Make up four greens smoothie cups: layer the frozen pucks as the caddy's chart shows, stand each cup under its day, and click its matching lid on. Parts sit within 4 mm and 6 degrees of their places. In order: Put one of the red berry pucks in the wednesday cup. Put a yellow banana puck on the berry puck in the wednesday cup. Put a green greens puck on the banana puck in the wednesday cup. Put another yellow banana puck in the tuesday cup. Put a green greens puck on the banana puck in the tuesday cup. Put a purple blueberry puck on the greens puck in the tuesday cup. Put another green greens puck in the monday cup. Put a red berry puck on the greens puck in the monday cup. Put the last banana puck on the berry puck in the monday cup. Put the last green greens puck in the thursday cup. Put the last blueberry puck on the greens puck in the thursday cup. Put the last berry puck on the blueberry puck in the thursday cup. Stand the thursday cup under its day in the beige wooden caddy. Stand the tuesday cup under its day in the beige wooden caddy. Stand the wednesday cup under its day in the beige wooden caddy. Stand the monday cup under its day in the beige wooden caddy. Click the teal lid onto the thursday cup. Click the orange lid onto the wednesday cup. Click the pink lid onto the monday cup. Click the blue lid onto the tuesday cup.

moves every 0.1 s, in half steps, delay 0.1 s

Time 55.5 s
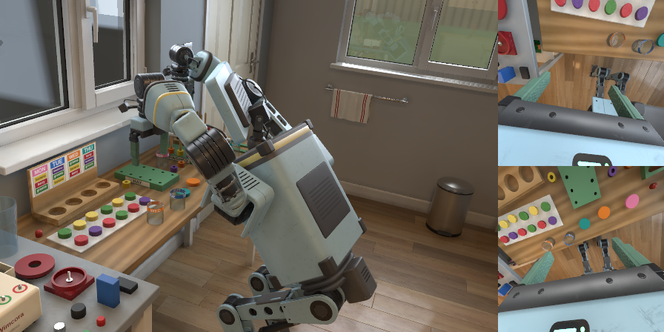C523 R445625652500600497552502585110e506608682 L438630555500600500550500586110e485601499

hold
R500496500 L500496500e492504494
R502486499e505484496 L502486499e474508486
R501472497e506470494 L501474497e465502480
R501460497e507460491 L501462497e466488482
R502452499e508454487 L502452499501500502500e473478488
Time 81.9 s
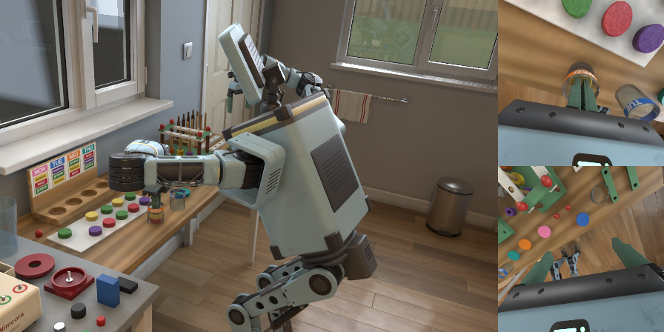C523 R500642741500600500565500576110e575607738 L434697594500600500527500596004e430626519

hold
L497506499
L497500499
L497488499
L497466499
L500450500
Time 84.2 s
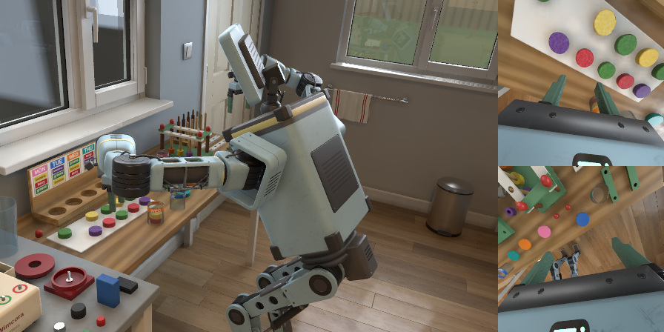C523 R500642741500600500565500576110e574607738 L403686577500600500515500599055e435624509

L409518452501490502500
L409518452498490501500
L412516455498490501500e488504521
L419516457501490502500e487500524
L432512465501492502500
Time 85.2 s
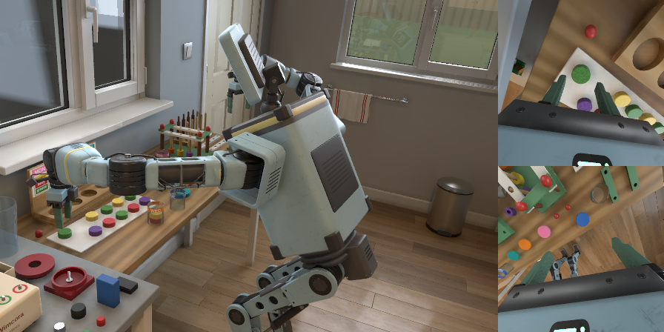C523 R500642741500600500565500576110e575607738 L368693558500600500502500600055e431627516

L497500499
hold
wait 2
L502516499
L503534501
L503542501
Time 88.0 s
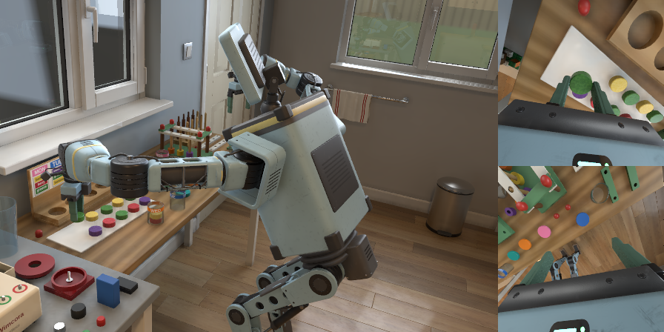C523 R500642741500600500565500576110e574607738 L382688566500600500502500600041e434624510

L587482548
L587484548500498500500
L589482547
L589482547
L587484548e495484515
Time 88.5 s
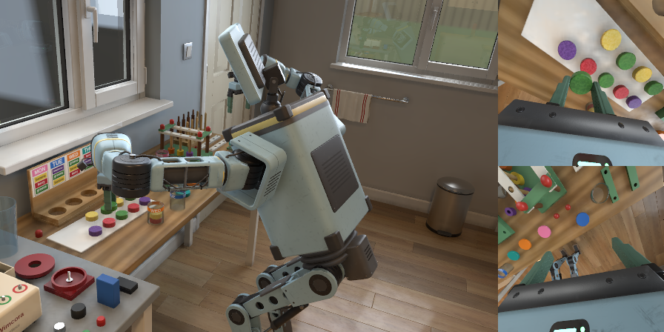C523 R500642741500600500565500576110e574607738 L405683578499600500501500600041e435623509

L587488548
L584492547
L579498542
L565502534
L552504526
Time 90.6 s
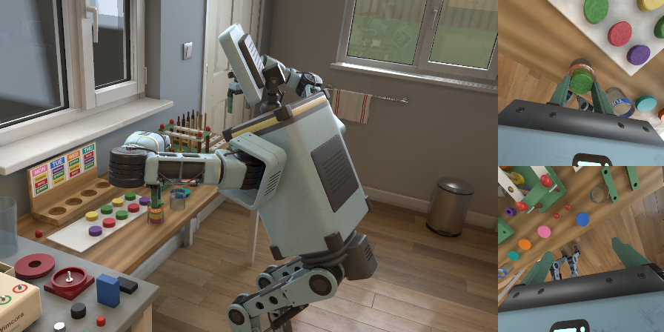C523 R500642741500600500565500576110e574607738 L434689594500600500501500600041e430622519

hold
hold
L500500500500500500460
hold
hold
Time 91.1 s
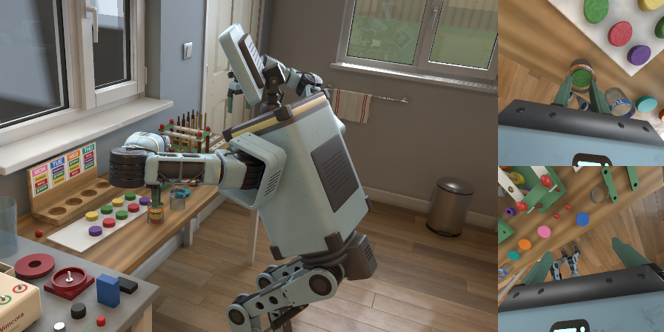C523 R500642741500600500565500576110e575607738 L434689594500600500501500600025e430623519

hold
hold
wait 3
L487486498
L469474496500498500500
L443474495500494500500
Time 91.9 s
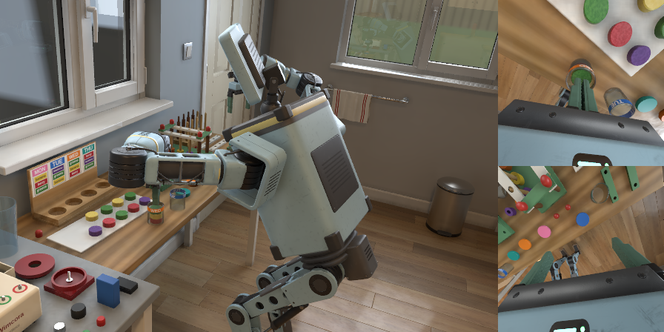C523 R500642741500600500565500576110e574607738 L433688594500600500501500600003e430622518

L423484493499492498540
L406500491498492501540
L395514491498492501540e497504510
L392522489500490500535e493504517
L392524489500490500500e491504522
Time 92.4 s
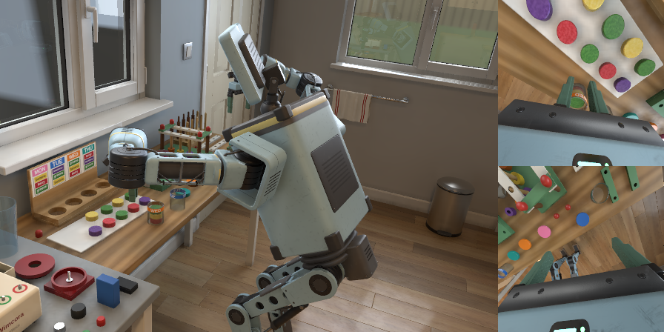C523 R500642741500600500565500576110e574607738 L409686591501600500493500600041e430622520

L397524490501490502500e489512529
L404522492501492502500e487516534
L421520492501494502500e488514532
L439516494498494501500e493506528
L461510497
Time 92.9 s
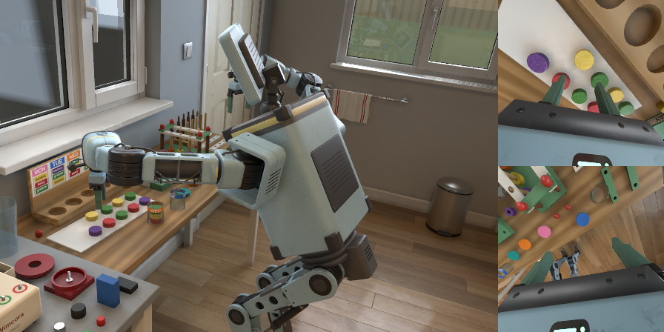C523 R500642741500600500565500576110e574607738 L385692589501600500486500599055e427625528

L477504500501498502500
L489506500
L494500500
L498500501
L498500501
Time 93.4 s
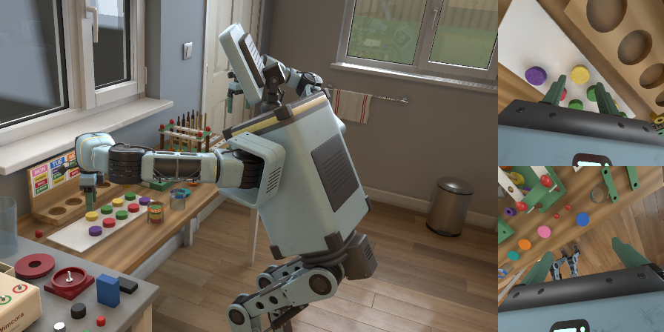C523 R500642741500600500565500576110e575606738 L380693588500600500484500599055e427626530

hold
L500500500
hold
hold
L501516497
L503534497
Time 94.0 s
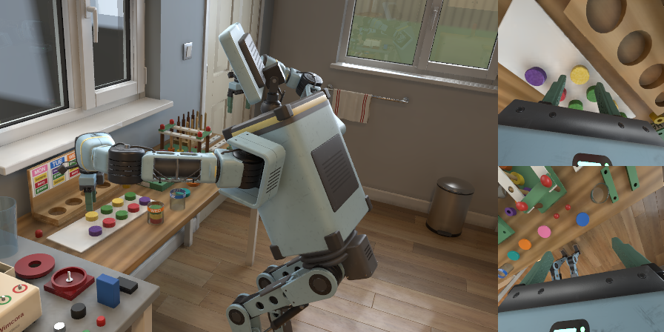C523 R500642741500600500565500576110e575606738 L380694588500600500484500599055e427626530

L503542497
L501538497
L500526500
L500514500
L500504500
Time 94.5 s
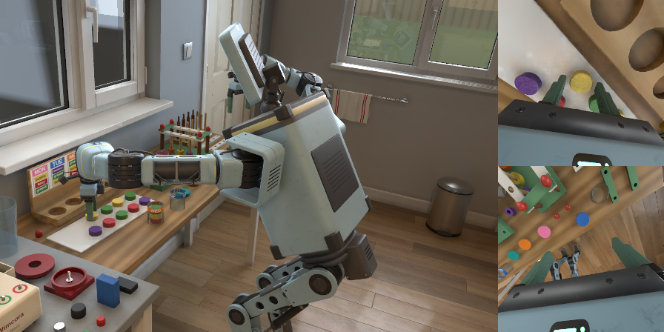C523 R500642741500600500565500576110e575606738 L380702588500600500484500599055e426630530

hold
L500500500500500500482
hold
hold
hold
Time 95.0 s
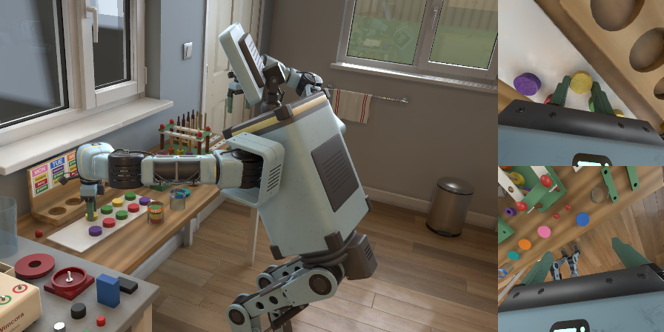C523 R500642741500600500565500576110e575606738 L380702588500600500484500599041e426630530

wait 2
L502482499
L505464502
L519446510
L538442518
L562450531
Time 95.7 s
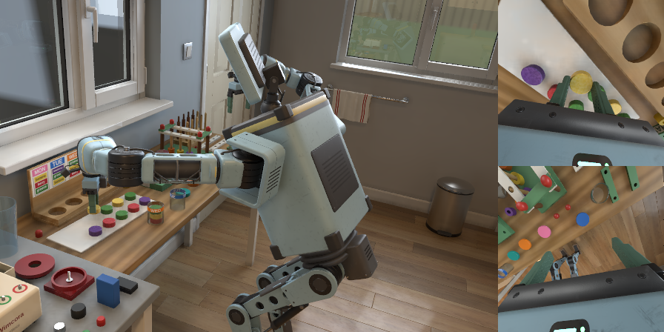C523 R500642741500600500565500576110e575606738 L383694589500600500484500599041e427627529

L580468542e502478495
L590478545e502480499
R500500500 L593482546e498482507
L593482546
L593484546
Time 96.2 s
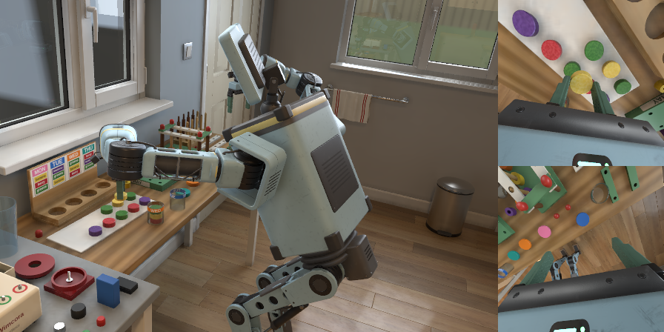C523 R500642741500600500565500576110e574607738 L405686600500600500484500599041e427621528

L593482546
L593484548502500499500
L593486546
L593488546e495480546
L590492545
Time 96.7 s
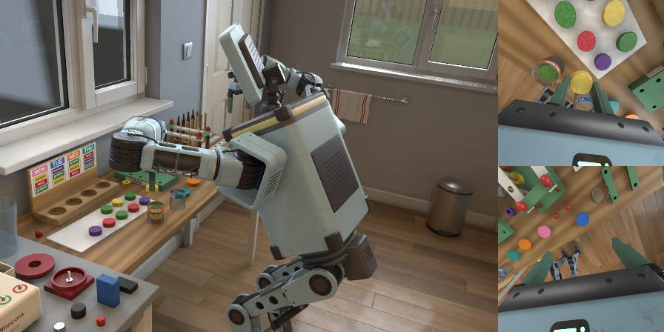C523 R500642741500600500565500576110e574607738 L430682613499600500484500599041e426619536

L585496542
L570500535
L552504526
L533504516
L520502510
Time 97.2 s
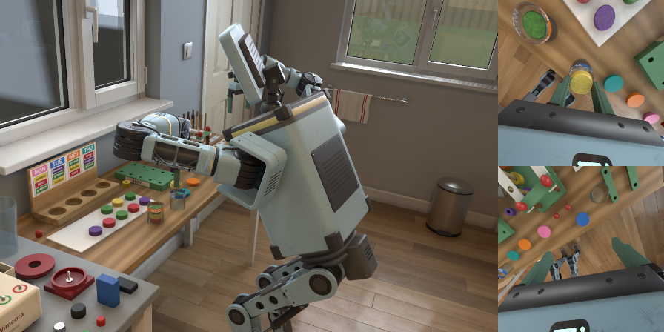C523 R500642741500600500565500576110e575607738 L449682622499600500484500599041e425616551

L510500505
L505500502
hold
hold
hold
L497514499
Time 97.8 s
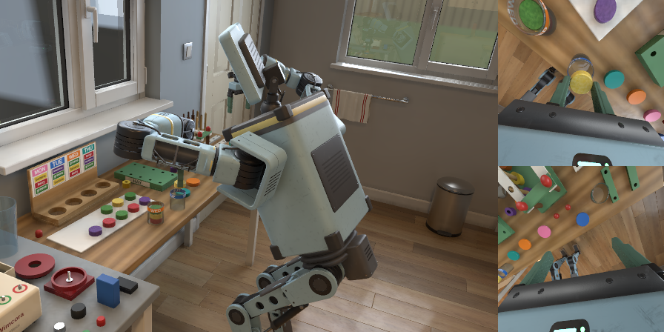C523 R500642741500600500565500576110e575607738 L450682623500600500484500599041e425616552

L494526496
L494530496501498497500
L497526497e497510499
L499520498500500500500e501502502
L500510500501502502510
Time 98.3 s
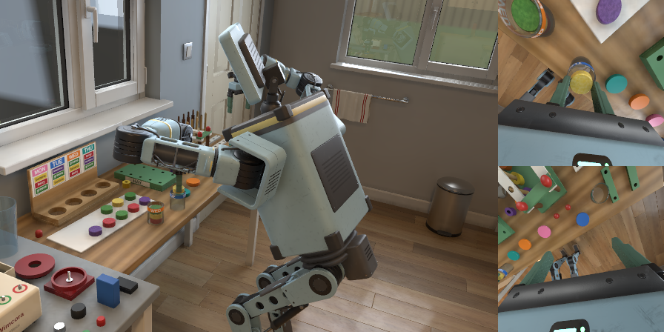C523 R500642741500600500565500576110e575607738 L449688622501600500483500599041e425619551

L500504500500500500506
hold
L500500500
L500500500500500500460
hold
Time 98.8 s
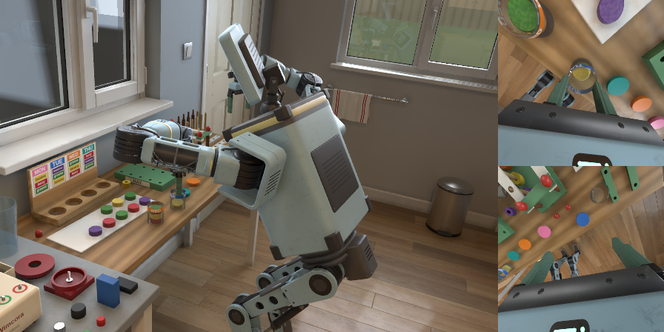C523 R500642741500600500565500576110e575607738 L449689622500600500483500599047e425619552

L500500500
hold
hold
hold
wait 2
L498524501
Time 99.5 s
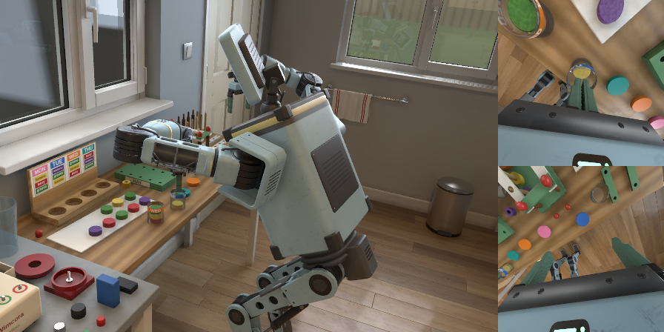C523 R500642741500600500565500576110e575607738 L449689622500600500483500599003e425619552

L496548499
L496558499
L498552501
L500538500
L500522500
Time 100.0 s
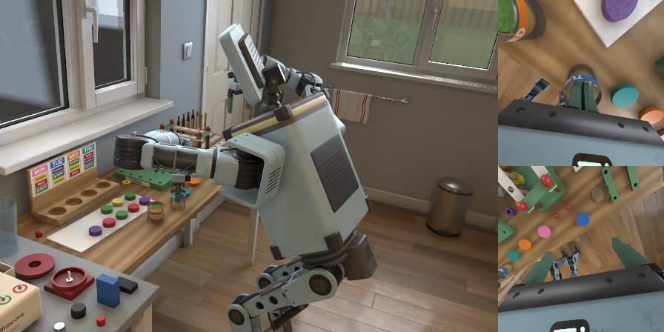C523 R500642741500600500565500576110e575607738 L448702622500600500483500599003e424626553

L503510501
hold
L505510502
L505508502
L504502501
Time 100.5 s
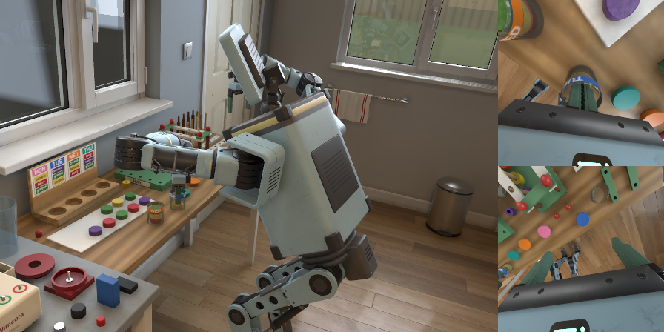C523 R500642740500600500565500576110e574607738 L449702622500600500483500599003e424627553

L503488501
L502454499
L500424500e503454490
Re502498499 L500436500
L500466500
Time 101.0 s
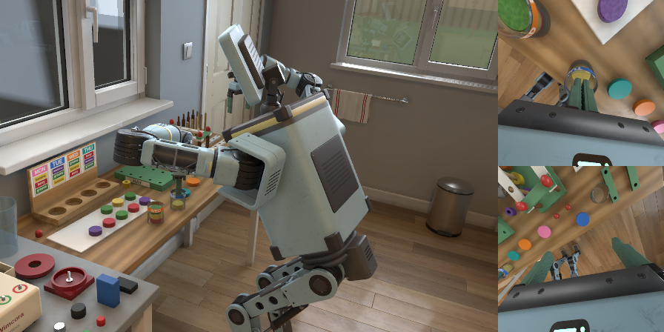C523 R500642741500600500565500576110e574607738 L449691623500600500483500599003e424622552

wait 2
L500500500
hold
L497498499
L488488491
L475476483500498500500
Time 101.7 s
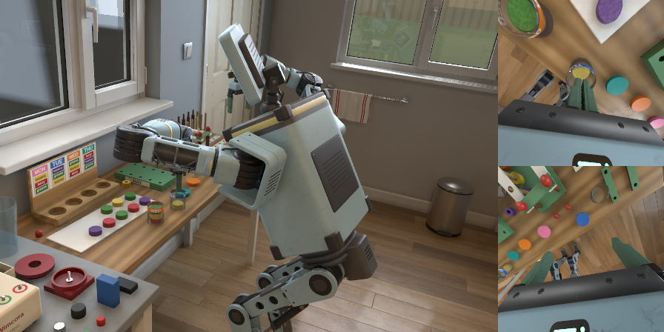C523 R500642741500600500565500576110e575607738 L449689622500600500483500599003e425619552

L454476472501494502500
L433482460499492503540
L416490449498492501540
L409498445500490500540
L407504442500490500528
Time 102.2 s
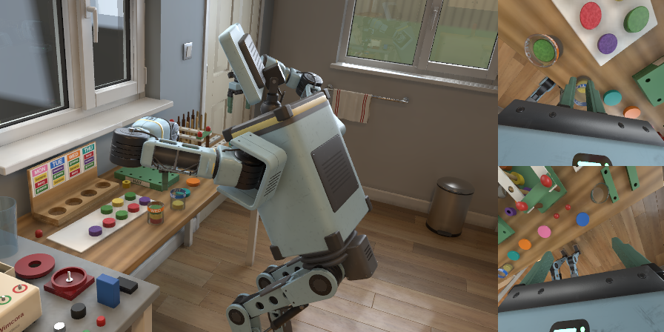C523 R500642741500600500565500576110e575607738 L433684612500600500478500597034e426619535

L409508441498490501500e510510445
L413518446498490501500e510508456
L421530451500490500500e506514468
L437534461
L454530472499496503500
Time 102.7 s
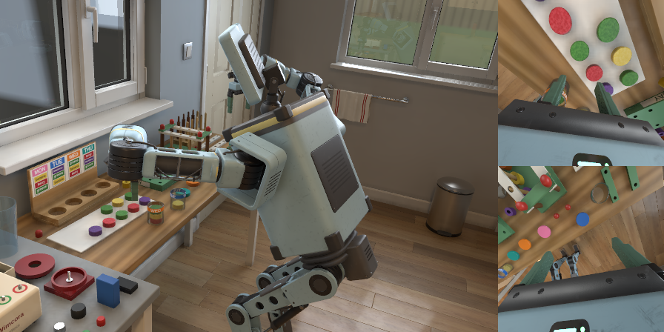C523 R500642741500600500565500576110e575607738 L410688598501600500469500595055e428622524

L471522483499496503500
L484514491
L492506494
hold
hold
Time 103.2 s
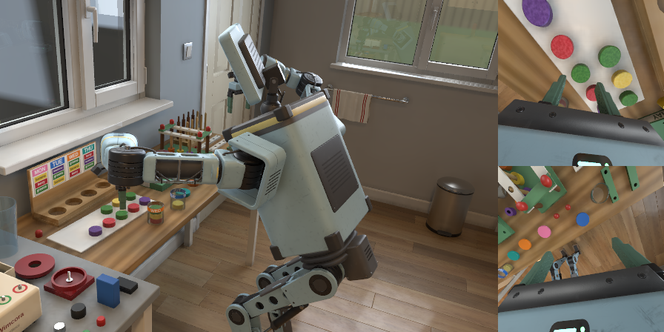C523 R500642741500600500565500576110e575607738 L404693594500600500467500594055e428624523

L500500500
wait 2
L500518500
L499536498
L501542497
L502538499
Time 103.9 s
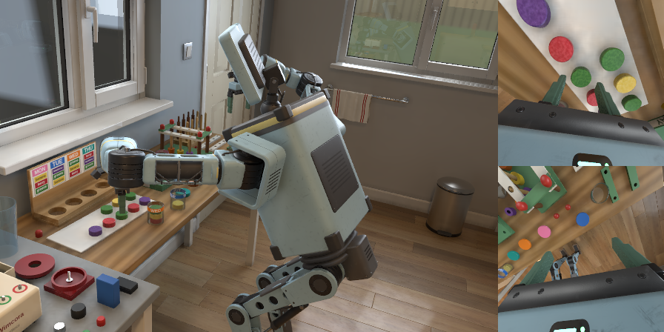C523 R500642741500600500565500576110e575607738 L404698594500600500467500594055e428627524

L500528500
L500516500
hold
hold
L500500500502500499482
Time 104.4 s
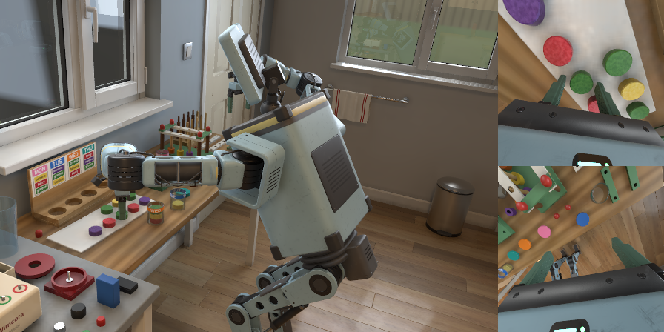C523 R500642741500600500565500576110e575607738 L404702594500600500467500594055e428628524

hold
hold
hold
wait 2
L500482500
L503462503
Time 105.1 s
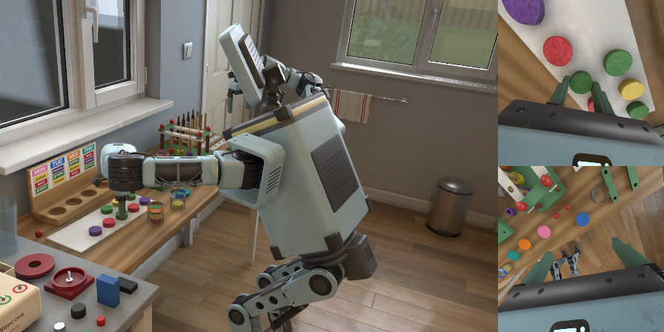C523 R500642741500600500565500576110e575607738 L404702594500600500467500594041e428628524

L513442508e502468499
L528432518
L547432530
L566442542
L577456549
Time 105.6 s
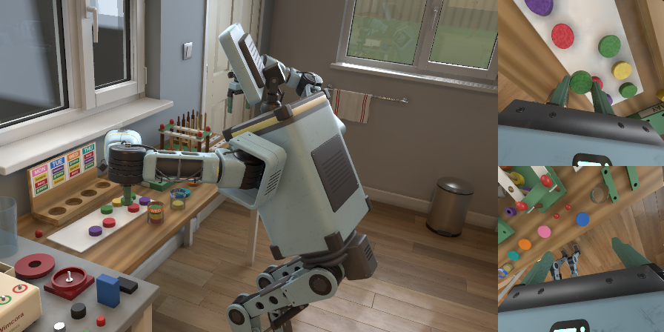C523 R500642741500600500565500576110e575606738 L410688598500600501467499594041e428622524

L583470554
L587484554e491478554
L588494556
L584500553
L579502550
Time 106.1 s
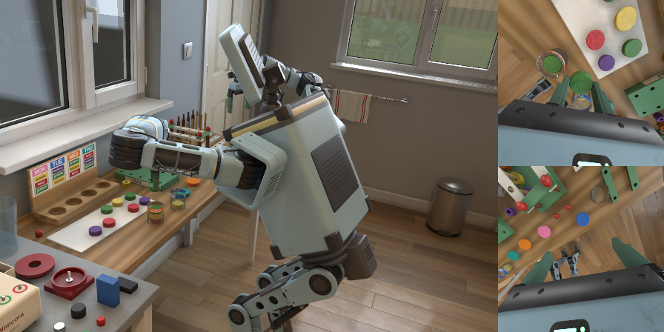C523 R500642741500600500565500576110e575606738 L432681612499600500467500594041e426616537

L565502541
L551504531
L533504520
L519502512
L508500506
